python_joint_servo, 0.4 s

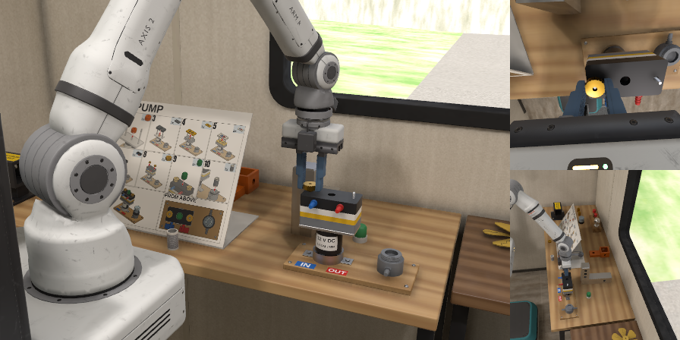R joints 22 27 113 0 41 155, 507 -183 167, 0 1 -100, 5 -100 -1, 25. Torso joints 597. Base. Camera -508 -542 566, 85 40 -33, 43 -90 1
arm.servo_j([0.390, 0.467, 1.966, 0.007, 0.711, 2.698])
arm.gripper.move(0.025)
torso.move(0.597)
base.move(0.000, 0.000, 0.000)

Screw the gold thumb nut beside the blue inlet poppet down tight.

arm.servo_j([0.391, 0.469, 1.962, 0.005, 0.718, 2.883])
arm.gripper.move(0.040)
